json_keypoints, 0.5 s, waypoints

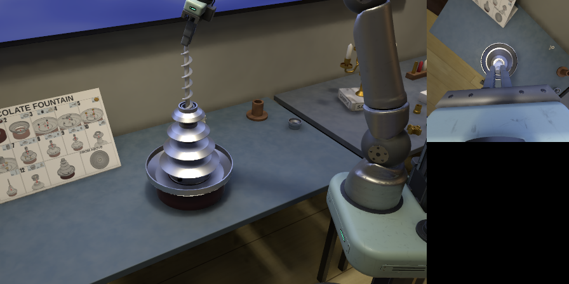R 555 -220 530, 33 -8 -94, -24 -97 0, 11. Base. Camera 476 828 874, 0 -84 -54, -100 -1 1
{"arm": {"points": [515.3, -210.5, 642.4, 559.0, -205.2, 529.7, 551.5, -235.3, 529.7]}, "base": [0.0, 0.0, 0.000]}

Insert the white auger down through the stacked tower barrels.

{"arm": {"points": [514.8, -209.9, 517.3, 557.2, -209.8, 404.6, 552.3, -229.6, 404.6]}}
